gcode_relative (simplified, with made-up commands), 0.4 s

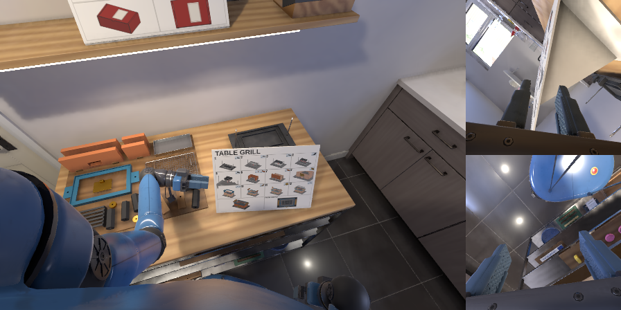R 175 -214 1000, 0 0 -100, 0 100 0, 94. L 471 222 1002, 21 -97 -15, 83 25 -50, 36. Base. Camera 102 17 1749, 57 14 -81, 24 -97 0

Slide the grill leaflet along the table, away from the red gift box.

T2 G91 G1 X0.5 Y-5.2 Z-1.6 A-0.1 B-0.1 C-0.5 S35.6
